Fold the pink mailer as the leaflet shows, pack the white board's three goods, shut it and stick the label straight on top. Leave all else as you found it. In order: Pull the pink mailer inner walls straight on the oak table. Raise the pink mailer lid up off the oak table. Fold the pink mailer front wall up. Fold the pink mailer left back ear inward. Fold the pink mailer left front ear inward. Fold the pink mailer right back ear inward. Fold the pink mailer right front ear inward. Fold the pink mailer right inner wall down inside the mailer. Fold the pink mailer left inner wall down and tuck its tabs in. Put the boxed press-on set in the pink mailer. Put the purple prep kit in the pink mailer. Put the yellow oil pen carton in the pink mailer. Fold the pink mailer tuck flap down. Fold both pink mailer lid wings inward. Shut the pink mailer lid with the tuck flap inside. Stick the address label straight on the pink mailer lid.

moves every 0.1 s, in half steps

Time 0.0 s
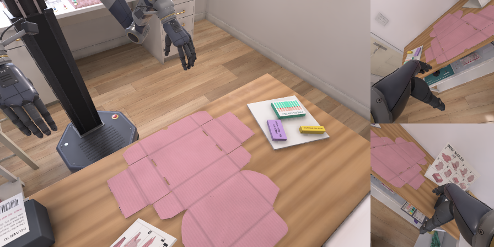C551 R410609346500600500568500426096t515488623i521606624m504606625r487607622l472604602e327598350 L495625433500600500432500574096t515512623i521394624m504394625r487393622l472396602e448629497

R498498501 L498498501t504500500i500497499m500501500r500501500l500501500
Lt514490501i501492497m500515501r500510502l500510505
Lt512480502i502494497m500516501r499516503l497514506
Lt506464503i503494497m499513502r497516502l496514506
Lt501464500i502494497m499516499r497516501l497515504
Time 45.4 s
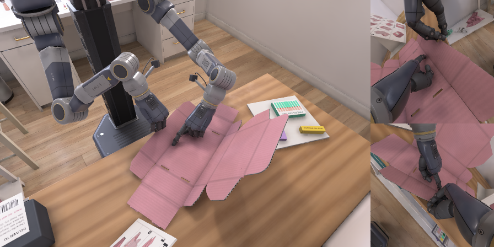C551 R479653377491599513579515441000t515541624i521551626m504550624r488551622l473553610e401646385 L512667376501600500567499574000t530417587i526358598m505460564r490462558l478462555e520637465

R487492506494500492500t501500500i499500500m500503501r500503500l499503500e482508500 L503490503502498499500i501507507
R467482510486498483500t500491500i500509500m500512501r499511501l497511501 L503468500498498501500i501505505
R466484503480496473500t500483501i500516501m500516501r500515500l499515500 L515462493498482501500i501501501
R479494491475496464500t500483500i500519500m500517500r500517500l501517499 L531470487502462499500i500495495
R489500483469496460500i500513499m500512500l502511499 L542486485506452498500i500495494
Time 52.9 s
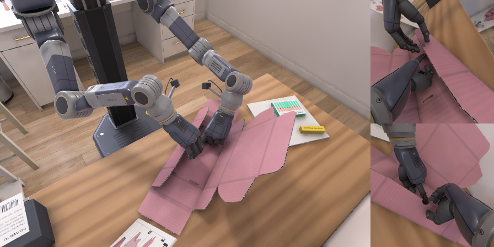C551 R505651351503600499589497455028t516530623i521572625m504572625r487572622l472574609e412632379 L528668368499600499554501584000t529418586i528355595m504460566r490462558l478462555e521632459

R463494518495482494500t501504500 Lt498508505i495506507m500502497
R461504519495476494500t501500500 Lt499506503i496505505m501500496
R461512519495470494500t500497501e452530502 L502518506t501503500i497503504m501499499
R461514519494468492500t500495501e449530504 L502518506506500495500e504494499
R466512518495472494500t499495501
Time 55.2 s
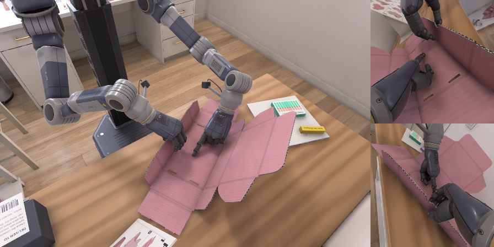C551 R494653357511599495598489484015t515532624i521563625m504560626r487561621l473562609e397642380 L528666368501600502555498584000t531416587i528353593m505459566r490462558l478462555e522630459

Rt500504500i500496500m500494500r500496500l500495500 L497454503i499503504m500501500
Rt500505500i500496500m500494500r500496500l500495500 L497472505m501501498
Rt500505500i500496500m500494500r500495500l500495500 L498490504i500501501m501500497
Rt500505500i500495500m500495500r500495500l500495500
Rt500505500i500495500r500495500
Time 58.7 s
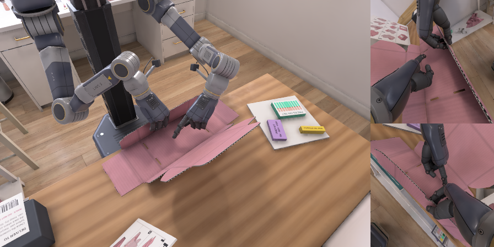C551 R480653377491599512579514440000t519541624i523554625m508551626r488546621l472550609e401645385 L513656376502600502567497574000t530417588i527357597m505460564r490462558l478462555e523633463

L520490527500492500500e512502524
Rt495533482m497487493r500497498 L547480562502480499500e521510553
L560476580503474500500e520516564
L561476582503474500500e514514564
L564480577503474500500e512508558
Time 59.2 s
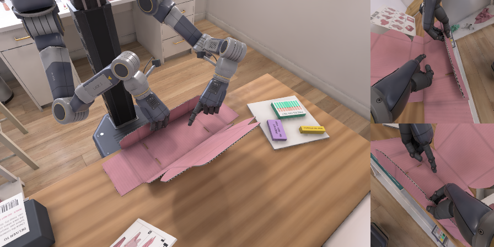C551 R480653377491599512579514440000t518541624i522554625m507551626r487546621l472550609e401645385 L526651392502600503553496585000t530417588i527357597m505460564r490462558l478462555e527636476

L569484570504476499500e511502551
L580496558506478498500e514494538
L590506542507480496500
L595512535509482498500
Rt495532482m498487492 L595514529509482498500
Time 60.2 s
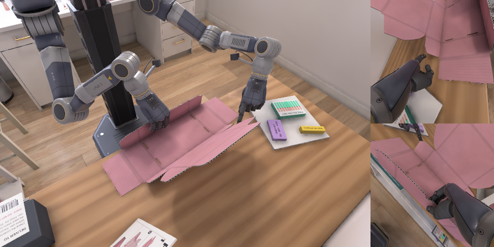C551 R480653377491599513579514440000t518541624i522554625m506551625r487546620l472550609e401645385 L561656397502599512530488595000t530417588i527357597m505460564r490462558l478462555e532627476

L458492509e495518519
L457478526499498498500e499520533
Rt494532482r501496498 L450476531500498500500i502500500
L445480525500496500500i504500500
L443482516500494500500i505500500
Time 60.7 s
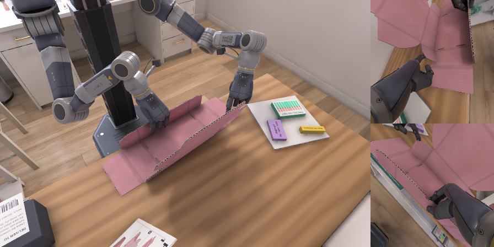C551 R480653378491599513579514440000t518541624i522554625m506551625r487546620l472550609e401645385 L549652402503599511527489596000t530417588i526357597m505460564r490462558l478462555e530633483

L440486506501494502500
L439492496501494502500
L442496481500496500500i501499499
L446500470500496500500i499499498
L455506459i498497496
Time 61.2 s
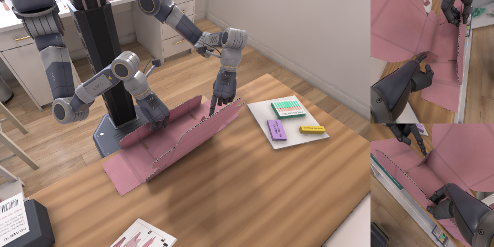C551 R480653378491599513579514440000t518541624i522554625m506551625r487546620l472550609e401645385 L533651400502599511522488597000t530417588i528357597m505460564r490462558l478462555e527637482

L466508450i497496494
L479512450i497497496
L489518452i499500499e498486470
L498520460i501503504
L501518470i504506507
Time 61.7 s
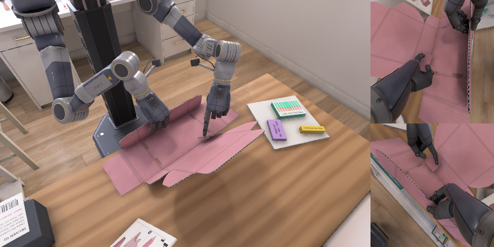C551 R480653378492599513579514440000t518541624i522554625m506551625r487546620l472550609e401645385 L528655387502599512522488597000t530417588i525355594m505460564r490462558l478462555e526635473

L501498507i506504506
L502472548i505505506
L508472577i502503504
Rt493532482m499486492 L516486591i498500500
L520498595i497497496
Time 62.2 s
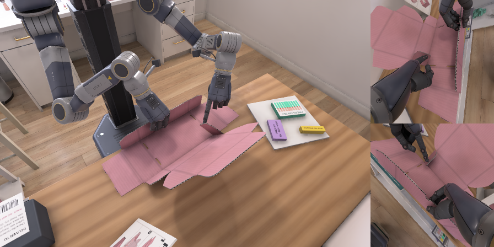C551 R480653378492599513579514440000t518541624i522554625m505551625r487546620l472550609e401645385 L531652400502599511521489597000t530417588i530360601m505460564r490462558l478462555e526639482

Ri497484492m500487492r502495498 L521504597503498500500i497495494
Rm501489494 L514504598503492500500i498495494e484526568
Ri500483492m502490495 L507502599501486502500i499495494e477528569
Ri503481491r501496498 L503502600501484502500i500496495
L502500595503484500500e469526563
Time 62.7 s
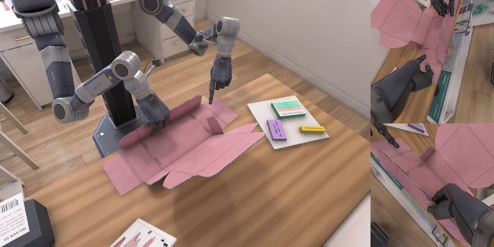C551 R480653378491599513579514441000t515541624i519554624m504551625r488547621l472550609e401645385 L535652427501599511513489599000t530417588i527356597m505460564r490462558l478462555e520647501

Ri500483492m501488493 L500500565503490500500e483510545
hold
Ri496486494m501489494r500497498 L498500504
Ri492491496m502493496
hold
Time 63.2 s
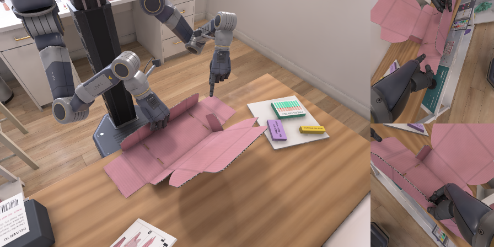C551 R480653378491599513579515440000t515540624i522553624m504550625r488547621l472550609e402645385 L535653435500599512508488599000t530417588i527355595m505460564r490462558l478462555e517649507

Ri498486493m500489494r501495498
hold
L499500498
Rt498533483i499485493m503491495r501494497
hold
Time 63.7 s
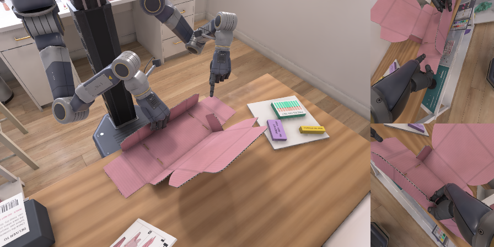C551 R480653378491599513579515441000t514540624i522554624m502550625r488548621l472550609e402645385 L535653435500599512508488599000t530417588i527355595m505460564r490462558l478462555e518649507

hold
Rt498533482i496487494m503490495
L484500509500496500500e493504514
L449502533500490500500e478508545
Rt498533482i497486493m500488493 L422504544500486500500e469508563
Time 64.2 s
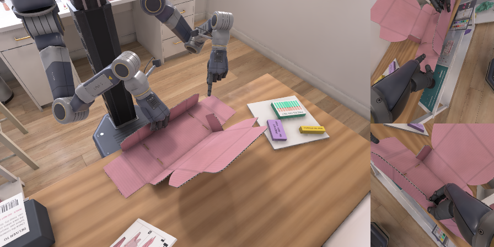C551 R480653378491599513579515440000t514540624i523553624m506551625r488547621l472550609e401645385 L530653438499599512505488599000t530417588i527355595m505460564r490462558l478462555e515650512

L418502530500488500500e476504552
L430500504e490502519
Rt500533483i499485493m503491495 L455500475e510496487
L484500459500506500500e525488474
L519498460500514500500
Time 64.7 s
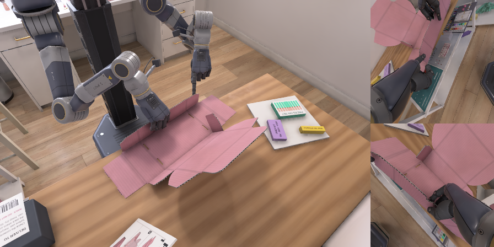C551 R480653378491599513579515441000t514540624i524553624m502550625r488547621l472550609e401645385 L516654437500599512501488599000t530417588i527355595m505460564r490462558l478462555e514649515

L540498464500520500500
Ri495486494m503490495 L545498460498524501500i500498497
L541498455497528500500i499496494
L534498450499530498500i497496494
Rt500533483i498483492m499487493 L527498448499532498500i497496494
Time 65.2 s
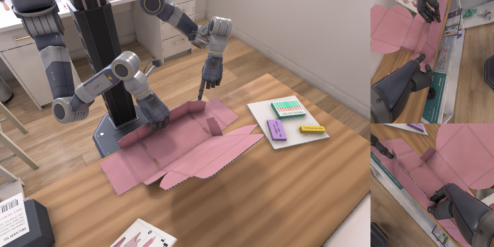C551 R480653377491599512579514440000t515541624i521555625m507551625r488546621l472550609e401645385 L527654426502599512525488596000t530417588i527354595m505460564r490462558l478462555e525641507

L519498445499534498500i498496494
Ri501481491 L511498441499534498500i500496494
Rt502532483i503480491m502489494 L499498440499536498500i503496494
L489498441499538498500i505496494
Rm502491495r500501501 L479496444499538498500i506497494e515468440
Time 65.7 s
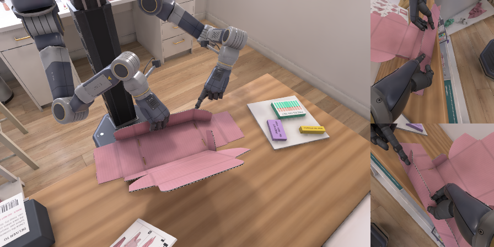C551 R480653377491599512578514439000t517541624i521557626m504548624r489542618l472550609e401645385 L530653410506599510557488581000t530417588i528353593m505460564r490462558l478462555e531633491

Ri498480491 L466498453499534498500e510474450
L455498475500520497500i499499498
Rt495533482i495481491m500496497 L451498494499508498500i492505507
Ri492483493m500498499 L457498508i488507510
Rt493533482i493481491 L469500510i489507509
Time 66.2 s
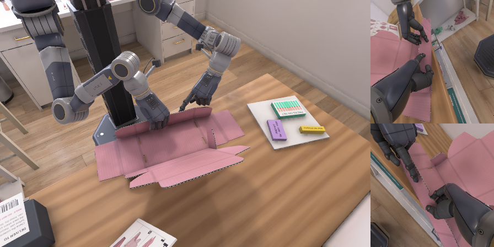C551 R480653378491599513578515440000t520542623i522557626m504547623r489544620l472550609e401645385 L519653404509599507570488570000t530417588i525356596m505460564r490462558l478462555e532631485

Rt494531483i497478489 L484500506i499503504
Rt495529484i501477489m501492496 Li504499499
Li506498498
L514498501501498502500i503498498
Rt492529484i499478490m501493496 L546496498500496500500
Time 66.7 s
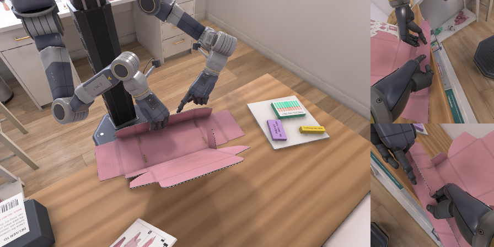C551 R480653377491599513579515440000t520543623i521557625m504548624r489544620l472550609e401645385 L518653404508599508570488571000t530417588i526357597m505460564r490462558l478462555e532632485

L569492507500486500500
L569492539500468500500
Rt491528485i500477489 L554492567498452501500i498500499e495520575
L525494586493448504500i496498497e475540594
L500496597487452506500i498499499e450558599
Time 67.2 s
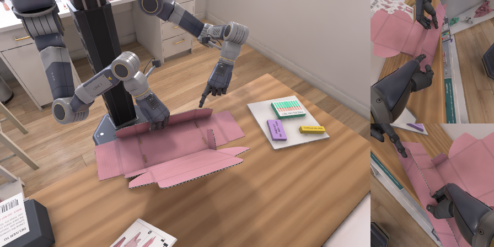C551 R480653377491599513579515440000t520543623i521557626m505548624r489544620l472550609e401645385 L533651417504600507544492590000t530417588i526356596m505460564r490462558l478462555e530635500

L487498600484454509500i500500501e429568596
Rt490529484i498478489 L483500582487462506500
L489500543494480502500i501501501
Rt489529483i498479490 Li501499499
Li501498497
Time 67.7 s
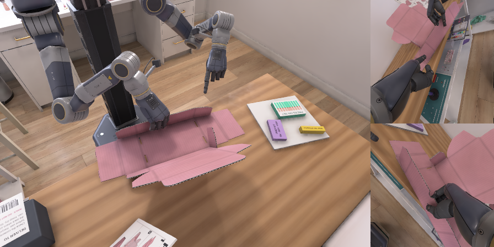C551 R480653378491599513578515440000t520543623i522557626m505548624r489544620l472550609e401645385 L530651433499600498518503598000t530417588i526357598m505460564r490462558l478462555e516647516

Li501497496
Ri498478489
hold
R500500500497498497500 L495502509507498499500
R503494497493498495500i497480490m500493496 L491504518514492498500
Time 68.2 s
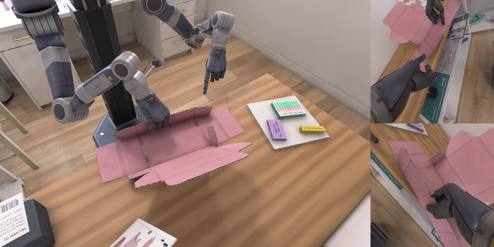C551 R480653377492599511579513440000t520543623i523557625m505549625r489544620l472550609e401645385 L530652435499600502517498599000t530417588i527355596m505460564r490462558l478462555e517647516

R505492493488498492500 L490506522517490499500
R505494491485498489500 L488506523517490499500
R502498493489500491500i492488494r501496497 L492502515512494498500
Rt491533482i492490496r501494496 L497500505
Ri494487494r501493496
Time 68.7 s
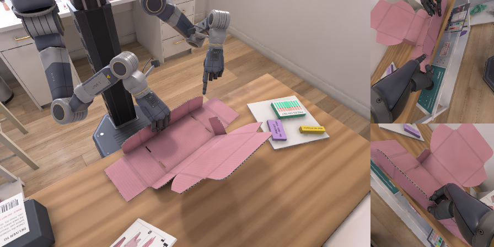C551 R482652375498600503580503440000t514541624i522555625m504551625r488548621l472550609e400647386 L529653439500599512511488599000t530417588i527355596m505460564r490462558l478462555e518645516

Rt494531483i497483492m501489494
hold
R496500498500508500500i499482492 L492500496
R493502498500518500500t497531484i502481491 L486502493
R494508500500516500500 L484502490
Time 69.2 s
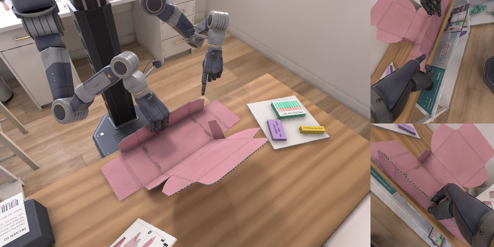C551 R481653375498600503575503433000t512540624i518553624m506551625r488547621l472550609e400647386 L527653438500599512511488599000t530417588i527355596m505460564r490462558l478462555e518646516

R496512501500510500500 L484502490
R496512501t498532483i501483492 L489502496
hold
Ri500485493m499490495r502493496 L499500498
hold
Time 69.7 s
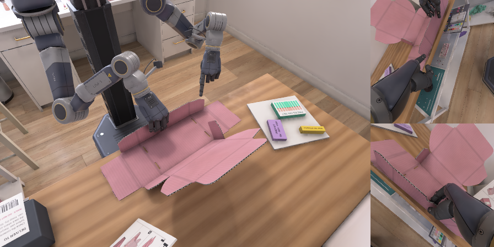C551 R481653375499600503573503431000t513539624i519552624m506551625r488547621l472550609e400648387 L525654437500599512511488599000t530417588i527355596m505460564r490462558l478462555e518646515

L497500497
Rt499533483i501484492r501494496 L486504483500498500500
L474508467500496500500
Rt500533483i500485493 L492504462500502500500
Ri497489495r500495497 L520498465500510500500
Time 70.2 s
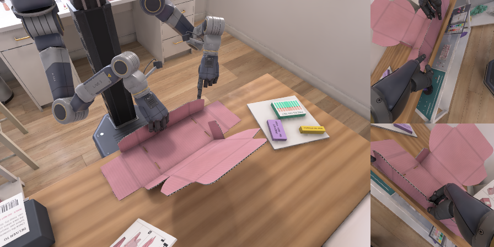C551 R481653375499600503573503431000t514539624i522552624m506550625r489547620l472550609e400648387 L524655430500599512512488599000t530417588i527355596m505460564r490462558l478462555e519646511

L534496466499516498500e532472479
Ri498487494 L534498463499518498500i500498497e530470477
L530498461499520498500i499496494
Rt501533483r502493496 L526496460499522498500
Ri500485493 L521494456499524498500i498496494
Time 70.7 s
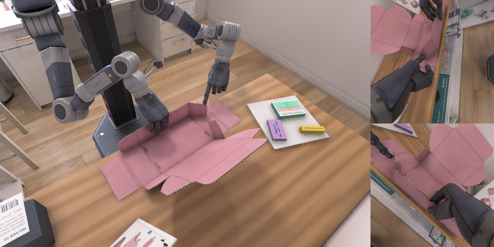C551 R481653375499600503573503431000t513540624i520553624m506551625r488548620l472550609e400648387 L533654419503599511531488594000t530417588i527354595m505460564r490462558l478462555e527639503

L517494455499526498500i498496494
Ri499486494r500494497 L511494454500526500500i498496494
Ri496489495r500495497 L507494455500524500500i499496494
L503496469499516498500i501496494
Rt502534483i498487494r502493496 Li503496494
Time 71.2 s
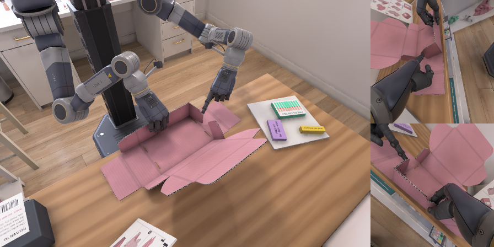C551 R481653375499600503573503431000t513540624i520553624m506551625r488548620l472550609e400648387 L536653409506599511549488586000t530417588i526351590m505460564r490462558l478462555e532632492

Rt502533483i499486493 Li505497494
Li505499498
Rt503533483m499490495r500495497 Li504501501
L496498493500504500500i502501501
Ri502485493 L490496469500520500500i498502502
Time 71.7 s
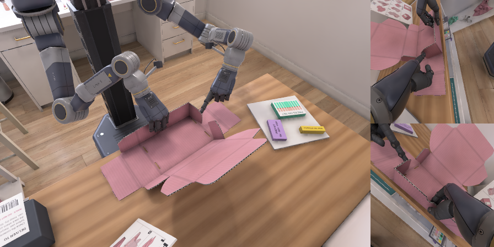C551 R481653375499600503573503432000t513540624i518552624m504551625r488548620l472550609e400648387 L535653407506599510552488585000t530417588i530353592m505460564r490462558l478462555e532631491

Rm500491496r501494496 L482496447500536500500i495500500
Ri499487494 L474496441499544498500i493497495
R500510503t502535482i493492496m500493496 L464496452499540498500i494496494
L455498475499524498500i497496494e499488467
Ri497488494m501493496r501496498 L449500496500510500500i502496494e498502494
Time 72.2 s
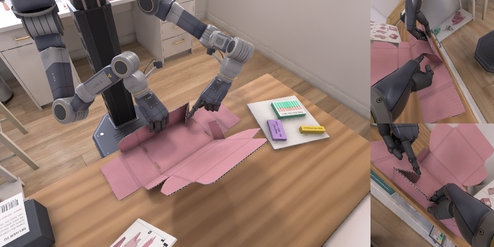C551 R481653375498600503573503431000t514540624i521554624m503551625r488548619l472550609e400648387 L526652396509599507575488565000t530417588i522352591m505460564r490462558l478462555e533625477

Rt503533483i499486494m502493497r501495497 L454500507500504500500i508496494
L465502511i512497494
L484502509i512499497
Rt503533483m500491495r500496497 Li510501501
Li503502503
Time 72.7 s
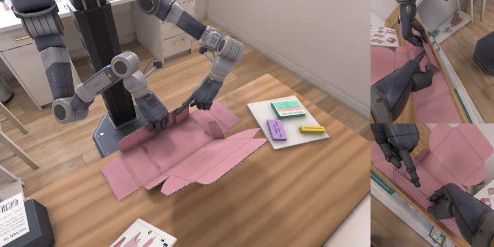C551 R481653375498600503573503431000t514540624i523553624m503551625r488548618l472550609e400648387 L520653397509599507576488564000t530417588i535350587m505460564r490462558l478462555e532628478

L510498499500500500500i495505508
Rt504533483m502493497r501496498 L540494495500498500500i487509513
L567492499500488500500i487510512
L573492525500470500500i491507507
Rm501491496 L563494557498454501500i501500500
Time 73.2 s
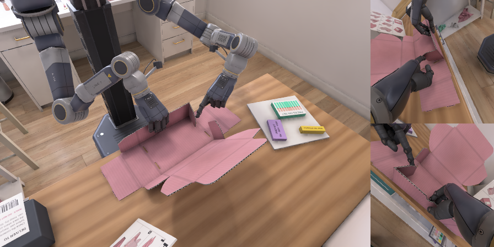C551 R481653375499600503573503431000t515540624i523553624m504551625r488548619l472550609e400648387 L534651401508599508564489576000t530417588i520361601m505460564r490462558l478462555e534626480

L539496580494450505500i505497497e493540595
L513498593488452507500i505496496e476554609
L497500599485454507500
Rm501490495 L491498586485460507500i501499499
L495498546491478505500
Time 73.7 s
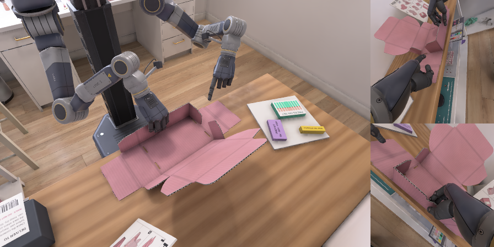C551 R481653375498600503572503431000t515540624i523553624m505551626r488548619l472550609e400648387 L537651424499600497528503596000t530417588i526357597m505460564r490462558l478462555e525641508

hold
Rt504533483m499488494 L499502498
hold
Rt505533483m501491495
R497508503500496500500t502518493i498493497m502495497r500498499 L485486489500492500500t492536531i496535525m500499534r499500533l502502526
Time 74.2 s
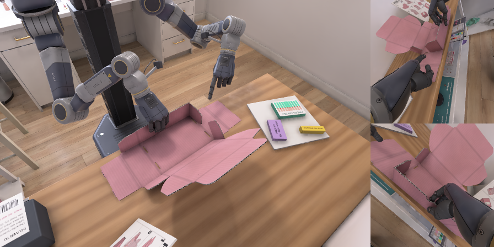C551 R481653375499600503573503432000t515540624i523553624m503551626r488548619l472550609e400648387 L536651424499600498526503596000t530418589i526358599m505460565r490463560l478463556e523642509

R498506504499492498500t501500500i501500500m501499500r500501500 L463462468496478501500t485560536i495556528m499470561r497469563l497480550
R498504507496488498500t500498500i501501500m500501500r500502500l500502500 L444446455493468501500t486554528i496549520r497463556l493462549
R496502508495486497500t500498500i501503500m500503500r500503500l500503500 L438442451493464501500i498527505
R495496507495488497500t500498500i500504500m500505500r500504500l500505500 L440440451493464501500t497513502i499515501e526474457
R497494505495488497500t500494500i500508500m501512500r500509501l499510500 L440440451493464501500t499509500i500513500e530466449
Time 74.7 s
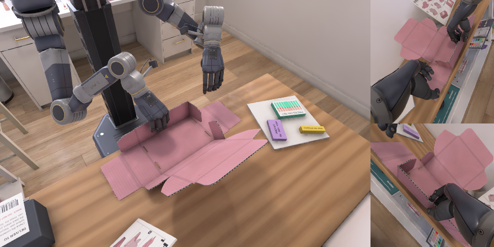C551 R481653376501600498580498440006t515536625i523558625m503555625r488552618l472554609e397649388 L522636411500600491496509600038t515478625i521419625m504430625r487429622l472428610e527639501

R495476507496490495500t500488500i499512501m501512500r500510502l500512500 L443456457494468502500i500512500e520470444
R491444508496494495500t500491500i498508501m501511500r499512502 L452478465497474503500t500499500i500505500e510482450
R478436495495494497500t500496500r499509502l500509500 L459496469498480501500t500497500i500505500e505488456
R455452475497490500500m500502500r499506501l500506500 L461502473500488500500t500495500
R434474456501484502500r500503501 L461502473502492499500t500495499i500504499m500501500
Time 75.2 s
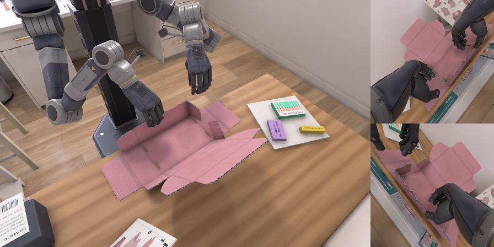C551 R474641373503600495585495447026t515527625i522567626m504568625r487567621l472569609e396646384 L510632402501599490476510597033t515478624i521429625m504430625r487429622l472427610e531633487

R425490445503480503500e440502491 L460500471502494499500t500498500i500501500m500500501
R421498441503478503500 L460502471500494497500t500495499i500502500m500501500
R420500442503478503500 L460502471499494498500t500501500i500499500m500499500
R420500442504480505500 L461502473500494500500
R421500441502480506500 L461502473502494499500i500499500
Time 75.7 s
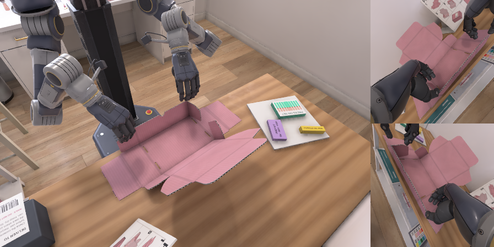C551 R452640357501600499594499466026t515527625i522567626m504567625r488568622l472570609e380647383 L499633393503600491470510595031t515476624i521430625m504429625r487429622l472427610e529630475

R421500441501478504500 L461502473
R423500442503478503500 L463502471500496500500
R423500442504478505500 L463500471500494500500e490484457
R423500442502478506500 L461500473499494498500
R440498457500484503500 L470500480499496498500
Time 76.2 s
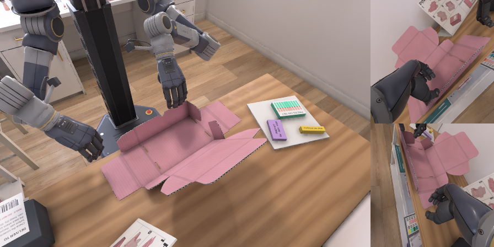C551 R430641340497600501599503486026t515527625i522567626m504567625r488568622l472570609e370643380 L489633385504599491466510594032t515477624i521430625m504429625r487429622l472427610e526627462

R472498482 L486500493500498500500
hold
hold
hold
hold
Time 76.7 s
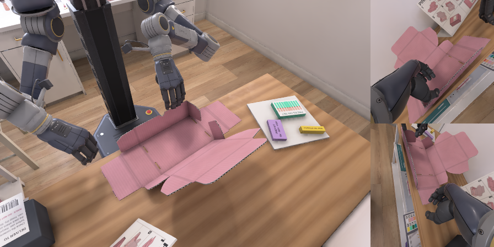C551 R428641339497600500599503487026t515527625i522567626m504567625r488568622l472570609e368642380 L488633384504600491465510593032t515477624i521430625m504429625r487429622l472427610e525626460

hold
hold
R501498502 L501500504
hold
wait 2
Rt513517498i499511500m500491500r500490499l500490500
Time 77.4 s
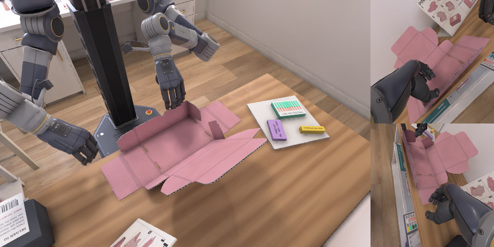C551 R429641339497600500599503487026t515527625i522567626m504567625r488568622l472570609e369642380 L488633385504600491466510593032t515477624i521430625m504429625r487429622l472427610e525626460

Rt514529490i499516501m501486494r500486495l501487498
Rt511534483i499516501m501486493r501486494l503487497
Rt504532479i501516500m501486493r501487493l504488496
Rt502526476i502516499m500487492r502487492l505489495
Rt501520479i502516498m500488491r502488492l504489494
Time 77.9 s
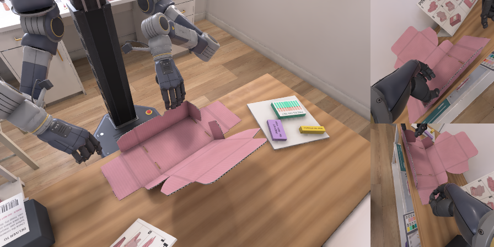C551 R429641339497600500599503487000t529572602i522593626m506546616r489546613l476550605e369642380 L488633385504600491466510593032t515477624i521430625m504429625r487429622l472427610e525626460

Ri502516496m500489490r501489491l504490494
Rt500505495i502515495m499490490r501490490l504490493
Rt500501500i501514495m501490489r501490490l504491492
Rt500500503i501513494m501491489r501491489l504492492
Rt500500499i501509494m501494490r501492489l506493491
